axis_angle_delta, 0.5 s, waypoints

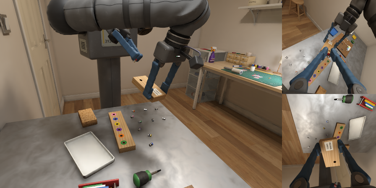R 577 -121 214, -29 -7 -95, 2 -100 7, 59. L 453 -114 309, 82 6 -57, 30 -89 34, 8. Camera 913 -455 413, -71 57 -41, 61 79 4

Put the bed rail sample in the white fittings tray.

right position: -2.2 -3.7 5.1; rotation: -0.38 0.18 -0.91 15.3; gripper: 4.8
left position: 3.9 -3.3 1.4; rotation: 0.77 -0.49 -0.41 24.5; gripper: 0.7
